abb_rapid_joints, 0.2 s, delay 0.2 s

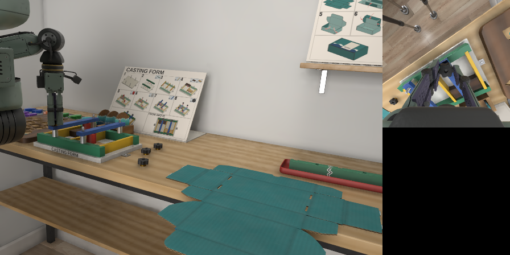R joints -91 101 55 134 -123 -106 163, 488 104 956, 0 0 -100, 56 83 0, 31. Torso joints 578. Base. Camera -207 -740 1173, 87 44 -22, 46 -89 6
MoveAbsJ [-90.9,101.3,55.4,133.5,-123.0,-105.7,162.9], vmax, fine, tool0;
g_MoveTo 30.9;
Set_torso [577.9];
Set_base [0.0,0.0,0.0];

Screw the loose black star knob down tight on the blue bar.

MoveAbsJ [-91.3,101.4,55.5,133.4,-123.3,-105.2,160.6], vmax, fine, tool0;
g_MoveTo 42.1;
Set_base [0.0,0.1,0.0];
